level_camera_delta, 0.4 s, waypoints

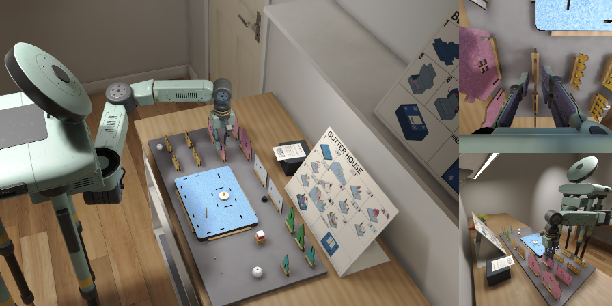R -7 1314 1506, 0 100 0, -94 0 -35, 24. Base. Camera 1405, 1 67 74, 100 -2 0

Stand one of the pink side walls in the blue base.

R500506500500500500476
